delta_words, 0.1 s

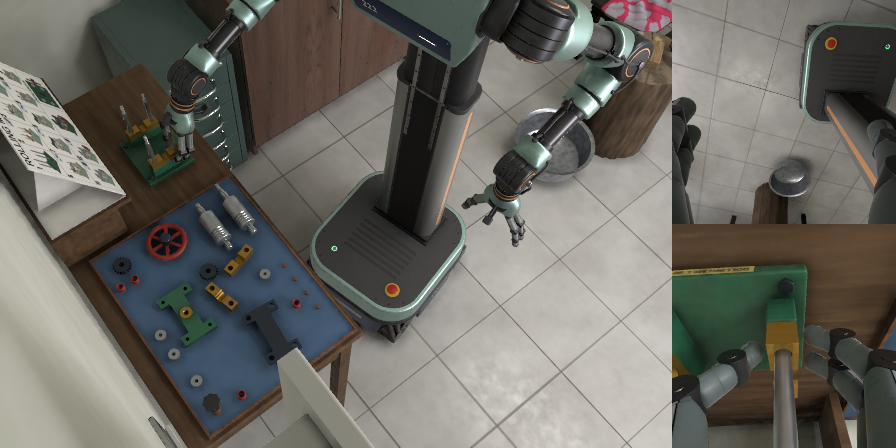R -378 1581 1028, -27 93 -23, 62 -1 -79, 30, tips 0 -24 145, 12 22 146, -12 23 147. L 412 1572 826, 0 100 0, -79 0 62, 126, tips 0 75 145, 12 -74 147, -12 -74 147. Base. Camera 2446, 2 89 46, 100 -2 0

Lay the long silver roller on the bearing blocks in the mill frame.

R up 2 open 1t500500500i500501500m500500500 L right 0 B500500500
